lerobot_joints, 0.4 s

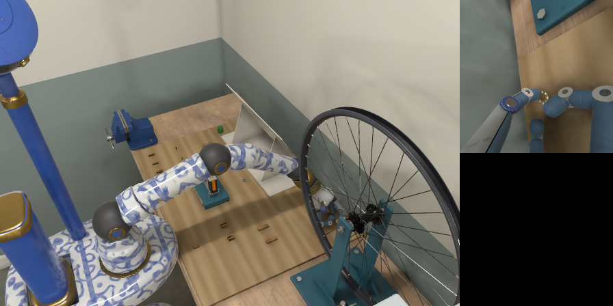R joints 0 67 -1 59 -59 39 -86, 777 -147 26, 44 -56 -71, -44 55 -71, 10, tips 0 -1 147, 16 10 108, -16 10 108. Torso joints 582. Base. Camera 87 -810 1140, 29 69 -66, 90 -43 -4
{"j1.pos": 0.1, "j2.pos": 66.6, "j3.pos": -1.3, "j4.pos": 59.2, "j5.pos": -59.1, "j6.pos": 38.7, "j7.pos": -85.8, "grip.pos": 7, "thumb_x.pos": 0.0, "thumb_y.pos": -1.3, "thumb_z.pos": 147.3, "index_x.pos": 16.3, "index_y.pos": 9.6, "index_z.pos": 108.5, "middle_x.pos": -16.0, "middle_y.pos": 9.6, "middle_z.pos": 108.1, "t1.pos": 582.2, "forward.pos": 0.0, "left.pos": 0.0, "turn_left.pos": 0.0}

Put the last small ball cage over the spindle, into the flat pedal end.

{"j1.pos": 0.3, "j2.pos": 66.4, "j3.pos": -1.1, "j4.pos": 59.2, "j5.pos": -58.8, "j6.pos": 38.8, "j7.pos": -86.2, "grip.pos": 7, "thumb_x.pos": 0.0, "thumb_y.pos": 0.2, "thumb_z.pos": 146.8, "index_x.pos": 16.3, "index_y.pos": 9.6, "index_z.pos": 108.4, "middle_x.pos": -16.1, "middle_y.pos": 9.6, "middle_z.pos": 108.0, "t1.pos": 581.9, "forward.pos": 0.0, "left.pos": -0.1, "turn_left.pos": 0.0}
